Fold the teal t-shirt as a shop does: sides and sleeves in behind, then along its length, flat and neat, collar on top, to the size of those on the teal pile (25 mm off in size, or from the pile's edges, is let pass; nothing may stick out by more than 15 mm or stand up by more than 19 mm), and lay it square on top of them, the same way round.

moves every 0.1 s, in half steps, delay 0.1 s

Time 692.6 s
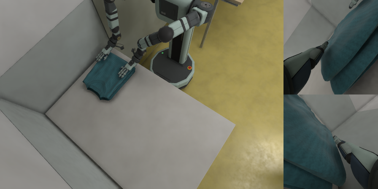C568 R398778441472593478428465441023t547587562i522621582m504626589r486620584e432673483 L442778405473594477570535562026t546413563i523378580m504371586r485378582e514690414

R503522503 L504522501
R503522500 L504522501
R504522501 L504522501
R504520501 L506522503
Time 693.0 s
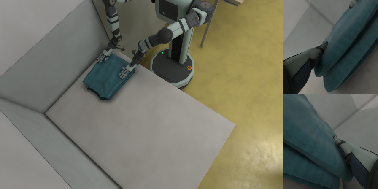C568 R398783441472593478428464441023t547587562i522621582m504626589r486620584e431678481 L442783405473594477570535562026t546413563i523378580m504371586r485377581e513693414

R504522501 L506522503
R503524503m500503496 L506522503
R503524503500500500500m501502496 L506520503m500502502r500500499
R504522504t499500500m501502497 L504518501m500503504r500501500
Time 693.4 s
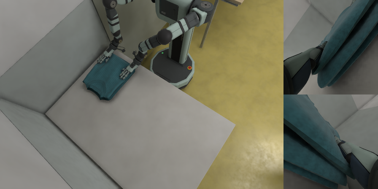C568 R398787441471593476428463441026t547587562i523622579m503630585r486620584e431682480 L442786405472593476570537561027t547412562i523377578m504368582r485376579e512697415

R504520504i500497503m500501497r499503496 L506520503i500502502m500504505
Ri500496504m500500498 Li500503503m500505506r500502501
Rt500499502i499495505m500499499r499503495 Lr500502501
R504514504506500497500t501499502i499495506m500499499r500503495 Li500505505m500507507r500502501
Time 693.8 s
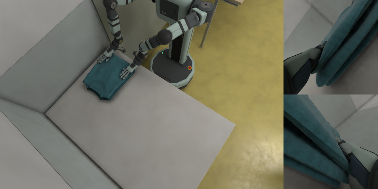C568 R398788441470592475428461442026t546588561i523623578m504632582r485621583e430684479 L442787405471592475569538561027t547412561i523377578m504368582r485376579e512698415

Ri499494507m500498500r500503495 Li500506506r500502501
Rt501498502m500499499r500503495 L507516504t500502502m499508508r500502500
Ri500493508m500499499r500502495 L507516504t500502503i499505506r500501498
Rt501498503m501498501r500503494 Li499506506m499508509r500501498
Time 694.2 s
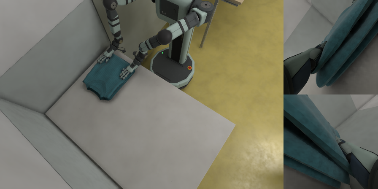C568 R398788441470592475428461442026t546588562i523623578m503631581r485622582e430684479 L442787405471592475569539561026t547412561i523378579m504369583r485376579e512698415

Ri499492509m501497501r500503493 Li499506507r500502501
R504516504t501498503i499492509m500497503r499504492 L507514504m499509510
Rt501498502i499492509m500497503 Li499506507m499509510r500503503
R503514506i499491510m500497504r500499502 L507516504t499501502m499509510r500503504
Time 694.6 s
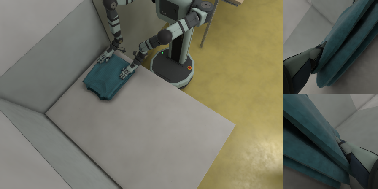C568 R398788441470592475428461442026t546588562i523622579m504630581r485625575e430684479 L442786405471592475569539561026t547413562i523379580m504370583r485377578e512698415

Rt502498502m500498504r501496507 Lt499501502i499506507m499510510
Ri499491510m500497505r501495508 Lm499510510r500503504
Ri499490510m500496506r500497504 Lm499510510r500503505
Rm500495507 Lm499510510
